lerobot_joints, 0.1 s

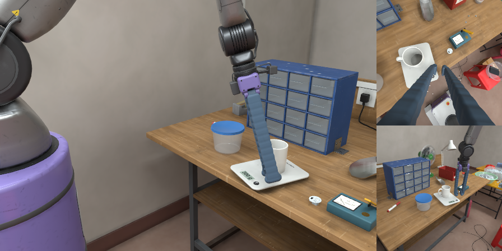R joints 5 42 119 -59 16 92, 684 -156 76, 15 -25 -96, -64 -76 10, 22. Torso joints 197. Camera -43 -673 569, 58 73 -37, 78 -63 -2
{"j1.pos": 5.2, "j2.pos": 42.5, "j3.pos": 119.3, "j4.pos": -59.5, "j5.pos": 15.8, "j6.pos": 91.5, "grip.pos": 12, "t1.pos": 196.8}

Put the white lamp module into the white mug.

{"j1.pos": 7.4, "j2.pos": 42.6, "j3.pos": 115.9, "j4.pos": -51.4, "j5.pos": 18.4, "j6.pos": 89.4, "grip.pos": 18, "t1.pos": 196.8}
